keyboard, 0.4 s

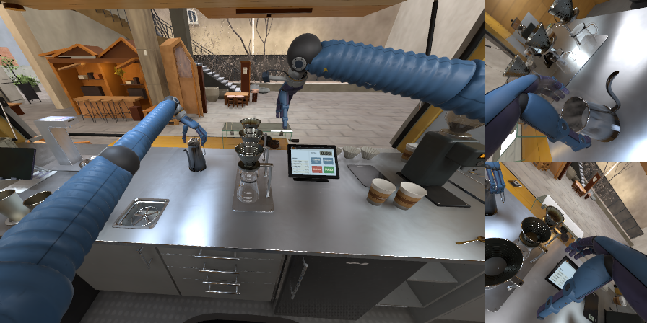R 153 203 614, 0 100 0, 5 0 100, 116, tips 15 -27 139, 23 111 142, 6 111 142, -11 111 137. L -293 425 877, 0 100 0, -98 0 19, 96, tips 15 14 141, 23 -97 142, 6 -97 142, -10 -98 137. Camera 607, 0 54 84, 100 0 0

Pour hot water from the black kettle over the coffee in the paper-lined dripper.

L> f21
